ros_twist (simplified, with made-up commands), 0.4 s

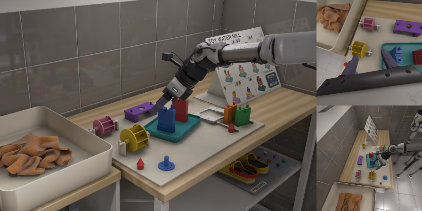R 680 347 146, 59 23 -77, 37 -93 0, 66. Base. Camera 27 1183 590, 57 -73 -38, -78 -62 2

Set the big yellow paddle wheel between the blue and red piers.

twist: {linear: {x: -0.009, y: 0.110, z: -0.009}, angular: {x: 0.02, y: -0.03, z: -0.72}}
gripper: {position: 0.066}
cmd_vel: {linear: {x: 0.000, y: 0.000}, angular: {z: 0.000}}
